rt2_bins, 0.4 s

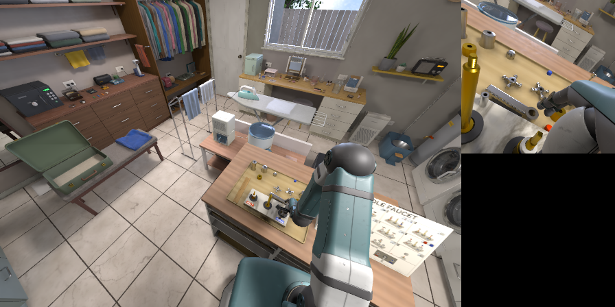R 479 32 97, 5 24 -97, 95 -31 -3, 96, tips 15 -13 123, 24 106 124, 6 106 125. Base. Camera 17 199 941, 66 22 -71, 32 -95 0

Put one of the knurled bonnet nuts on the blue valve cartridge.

0 145 115 163 131 126 116 79 128 145 130 128 112 129 128 112 128 128 128 128
